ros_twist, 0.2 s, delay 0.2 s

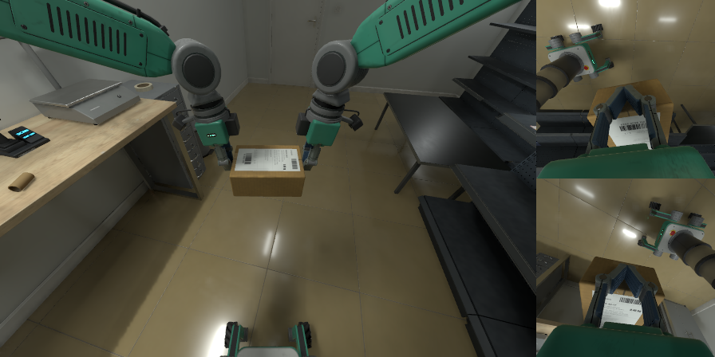R 471 -94 157, 0 12 -99, -100 0 0, 0. L 471 96 157, -1 -12 -99, 100 0 -1, 0. Base. Head 0 45. Camera 127 1 459, 70 0 -71, 0 -100 0

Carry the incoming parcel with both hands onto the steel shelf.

right_twist: {linear: {x: -0.001, y: -0.003, z: 0.000}, angular: {x: 0.00, y: 0.00, z: 0.00}}
right_gripper: {position: 0.000}
left_twist: {linear: {x: 0.000, y: -0.005, z: 0.001}, angular: {x: 0.00, y: 0.00, z: 0.00}}
left_gripper: {position: 0.000}
cmd_vel: {linear: {x: -0.199, y: -0.088}, angular: {z: -0.48}}
head: {pan: 0.00, tilt: 0.00}
